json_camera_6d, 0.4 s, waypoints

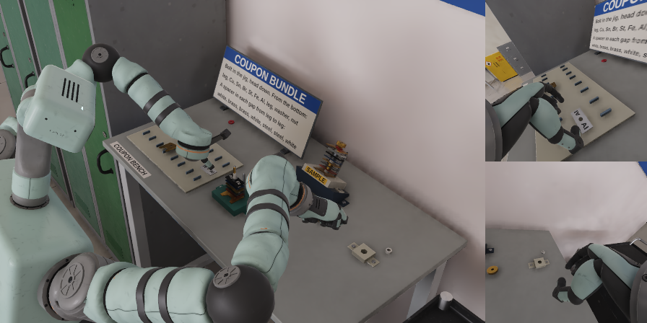R 162 126 1114, 8 51 86, 98 13 -17, 11, tips 14 23 91, 14 56 92, 5 36 62. L -104 -1 1474, 33 56 76, 61 49 -63, 33, tips 13 -8 93, 13 -71 93, 6 -36 62. Base. Camera 937, 0 -79 -61
{"right": {"position": [0.162, 0.126, 1.114], "rotation": [0.201, -0.850, 0.488, 0.976, 0.132, -0.173], "gripper": 0.011, "thumb": [0.014, 0.023, 0.091], "index": [0.014, 0.056, 0.092], "middle": [0.005, 0.036, 0.062]}, "left": {"position": [-0.104, -0.001, 1.474], "rotation": [0.719, -0.672, 0.179, 0.610, 0.486, -0.626], "gripper": 0.033, "thumb": [0.013, -0.008, 0.093], "index": [0.013, -0.071, 0.093], "middle": [0.006, -0.036, 0.062]}, "base": [0.000, 0.000, 0.000]}

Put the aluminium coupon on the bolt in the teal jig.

{"right": {"position": [0.162, 0.126, 1.114], "rotation": [0.201, -0.849, 0.488, 0.976, 0.132, -0.173], "gripper": 0.011, "thumb": [0.014, 0.022, 0.091], "index": [0.014, 0.056, 0.091], "middle": [0.005, 0.036, 0.062]}, "left": {"position": [-0.090, 0.025, 1.507], "rotation": [0.695, -0.690, 0.204, 0.641, 0.465, -0.610], "gripper": 0.034, "thumb": [0.013, -0.008, 0.093], "index": [0.013, -0.072, 0.094], "middle": [0.006, -0.036, 0.062]}, "base": [0.000, 0.000, 0.000]}
